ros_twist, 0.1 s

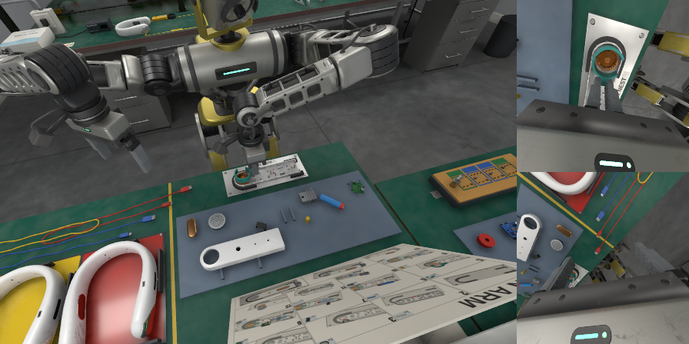R 322 -307 953, 0 0 -100, -63 -78 0, 110. L 314 -18 799, -2 0 -100, -100 1 2, 9. Base. Camera 754 -96 1325, -62 13 -77, 27 96 -6

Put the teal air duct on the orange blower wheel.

right_twist: {linear: {x: 0.000, y: 0.000, z: 0.000}, angular: {x: 0.00, y: 0.00, z: 0.00}}
right_gripper: {position: 0.110}
left_twist: {linear: {x: 0.002, y: -0.001, z: -0.025}, angular: {x: -0.03, y: 0.14, z: 0.00}}
left_gripper: {position: 0.006}
cmd_vel: {linear: {x: 0.000, y: 0.000}, angular: {z: 0.00}}
